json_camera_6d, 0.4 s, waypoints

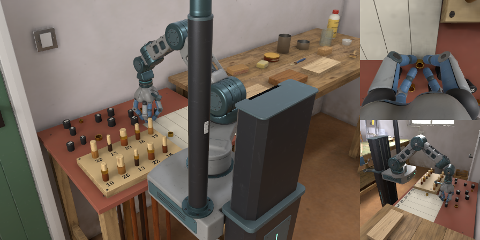R -146 -15 1591, 2 86 51, -99 -5 11, 29, tips 0 -24 157, 24 0 157, 0 24 157, -24 0 157. Base. Camera 827, -2 -86 -51
{"arm": {"position": [-0.146, -0.015, 1.591], "rotation": [-0.114, 0.510, -0.852, -0.993, -0.045, 0.106], "gripper": 0.029, "thumb": [0.000, -0.024, 0.157], "index": [0.024, 0.000, 0.157], "middle": [0.000, 0.024, 0.157], "ring": [-0.024, 0.000, 0.157]}, "base": [0.000, 0.000, 0.000]}

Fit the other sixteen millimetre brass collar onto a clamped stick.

{"arm": {"position": [-0.156, -0.022, 1.614], "rotation": [-0.114, 0.511, -0.852, -0.993, -0.046, 0.105], "gripper": 0.030, "thumb": [0.000, -0.024, 0.157], "index": [0.025, 0.000, 0.157], "middle": [0.000, 0.024, 0.157], "ring": [-0.024, 0.000, 0.157]}, "base": [0.000, 0.000, 0.001]}
